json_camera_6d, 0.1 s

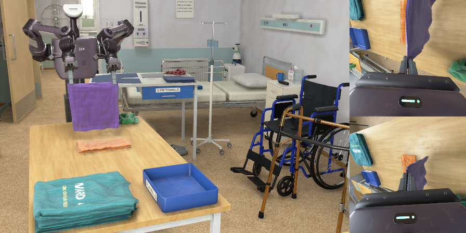R -543 -178 2007, 15 98 -16, -31 20 93, 3. L -329 -183 2087, 15 98 -16, -31 20 93, 3. Base. Camera 1530, 0 -96 -27
{"right": {"position": [-0.543, -0.178, 2.007], "rotation": [-0.938, 0.090, -0.334, -0.311, 0.199, 0.929], "gripper": 0.003}, "left": {"position": [-0.329, -0.183, 2.087], "rotation": [-0.938, 0.090, -0.334, -0.312, 0.202, 0.928], "gripper": 0.003}, "base": [0.000, 0.000, 0.000]}

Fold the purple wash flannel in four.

{"right": {"position": [-0.538, -0.155, 1.999], "rotation": [-0.938, 0.087, -0.334, -0.306, 0.240, 0.921], "gripper": 0.000}, "left": {"position": [-0.324, -0.159, 2.080], "rotation": [-0.938, 0.087, -0.335, -0.306, 0.247, 0.920], "gripper": 0.000}, "base": [0.000, 0.000, 0.000]}
